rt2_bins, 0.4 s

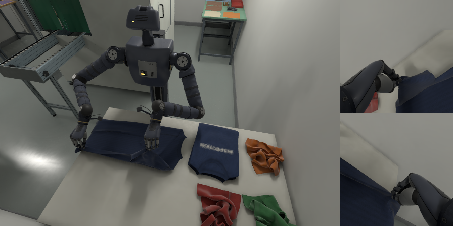R 600 -298 885, 32 -1 -95, 95 -3 32, 0, tips 15 42 125, 22 54 127, 3 50 125, -13 47 122, -28 49 109. L 584 128 994, 36 -1 -93, -93 2 -36, 0, tips 12 -48 122, 22 -51 126, 4 -53 124, -13 -47 122, -28 -49 109. Base. Camera 989 329 1767, -64 -14 -75, -20 98 -1

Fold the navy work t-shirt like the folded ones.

0 116 127 125 129 107 128 255 128 128 128 128 128 128 128 128 128 128 128 128 128 128 128 87 128 108 128 107 128 254 128 128 128 128 128 128 128 128 128 128 128 128 128 128 128 128 128 128
